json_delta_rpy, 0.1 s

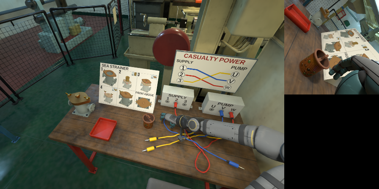R 473 147 106, 25 15 -96, 46 85 26, 56, tips 12 5 104, 18 73 105, 3 74 105. Base. Camera 19 178 754, 70 17 -70, 24 -97 0

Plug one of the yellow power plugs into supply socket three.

{"arm": {"position": {"x": -12.0, "y": 4.6, "z": -3.1}, "rotation": {"roll": 1.2, "pitch": 2.2, "yaw": -2.5}, "grip": 0.69}}
